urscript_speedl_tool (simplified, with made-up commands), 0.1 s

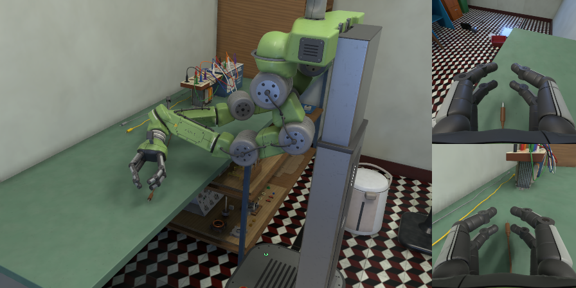R -177 682 1658, 4 29 96, 100 0 -4, 22, tips 18 -19 146, 18 19 147, -18 19 146, -18 -19 146. L -197 649 1040, -11 49 -87, -99 0 13, 22, tips 18 19 146, 18 -19 147, -18 -19 146, -18 19 146. Base. Camera 742, 1 44 90, 100 -3 0

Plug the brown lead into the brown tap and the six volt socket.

right: speedl(in_tool([-0.059, 0.022, 0.055, 0.00, 0.00, 0.00]), a=5)
right: rq_move(210)
right: set_thumb([0.000, 0.000, 0.000])
right: set_index([0.000, 0.000, 0.000])
right: set_middle([0.000, 0.000, 0.000])
right: set_ring([0.000, 0.000, 0.000])
left: speedl(in_tool([0.000, 0.000, 0.000, 0.00, 0.00, 0.00]), a=5)
left: rq_move(211)
left: set_thumb([0.000, 0.000, 0.000])
left: set_index([0.000, 0.000, 0.000])
left: set_middle([0.000, 0.000, 0.000])
left: set_ring([0.000, 0.000, 0.000])
set_base([0.000, 0.000, 0.00])
